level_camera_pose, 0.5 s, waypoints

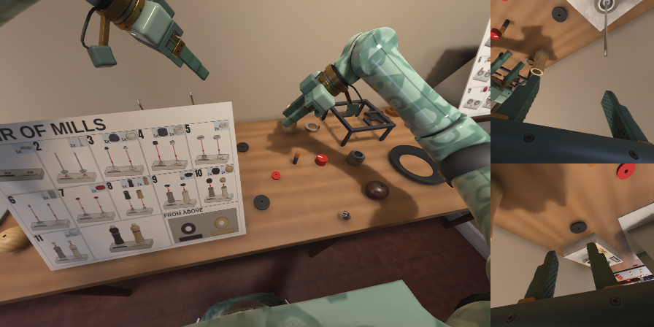R 119 293 408, -60 79 11, -18 0 -98, 37. L -118 151 391, 42 80 43, -71 0 70, 79. Base. Head -9 51. Camera 432, 0 77 63, 100 0 0
R530573352440579511482500402037 L470538348542580543429500570079 B500500500 E500500

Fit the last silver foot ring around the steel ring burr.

L471538348 B474377501
